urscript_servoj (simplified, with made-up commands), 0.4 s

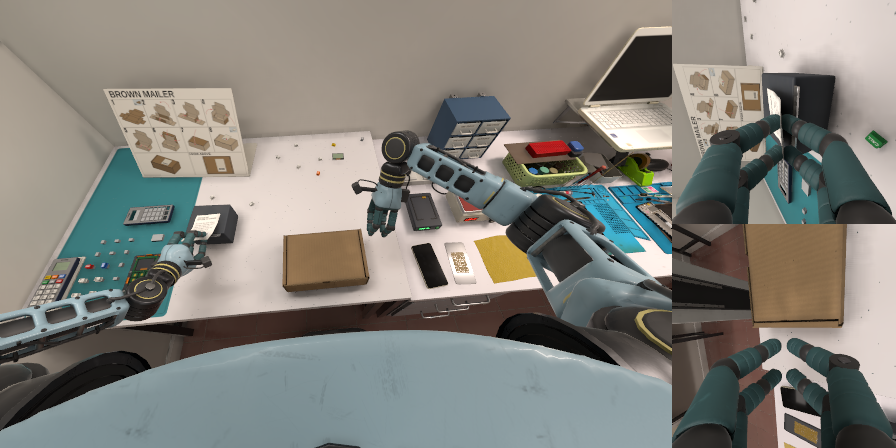R joints 52 36 -64 88 88 -101 52, 398 -141 949, -46 18 -87, 88 -3 -48, 4, tips 18 -10 131, 19 11 131, -19 10 131, -19 -10 131. L joints 44 85 -102 116 -48 -40 130, 438 371 903, 87 -3 -50, -50 2 -87, 0, tips 19 3 131, 19 -9 131, -19 -6 130, -19 6 130. Torso joints 803. Base. Camera 120 -4 1486, 49 -4 -87, -8 -100 0
right: servoj([0.9109, 0.6338, -1.1222, 1.5326, 1.5360, -1.7701, 0.9073])
right: rq_move(245)
right: set_thumb([0.018, -0.010, 0.131])
right: set_index([0.019, 0.011, 0.131])
right: set_middle([-0.019, 0.010, 0.131])
right: set_ring([-0.019, -0.010, 0.131])
left: servoj([0.7690, 1.4856, -1.7869, 2.0191, -0.8389, -0.6937, 2.2669])
left: rq_move(255)
left: set_thumb([0.019, 0.003, 0.131])
left: set_index([0.019, -0.009, 0.131])
left: set_middle([-0.019, -0.006, 0.130])
left: set_ring([-0.019, 0.006, 0.130])
set_torso([0.803])
set_base([0.000, 0.000, 0.0000])

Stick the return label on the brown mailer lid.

right: servoj([0.9115, 0.6327, -1.1223, 1.5299, 1.5357, -1.7702, 0.9058])
right: set_thumb([0.018, -0.010, 0.130])
left: servoj([0.7950, 1.6239, -1.7369, 2.2508, -0.6782, -0.7087, 2.0792])
left: set_thumb([0.019, -0.007, 0.125])
left: set_index([0.019, 0.008, 0.123])
left: set_middle([-0.019, 0.008, 0.123])
left: set_ring([-0.019, -0.008, 0.123])
set_base([0.000, 0.000, -0.0001])
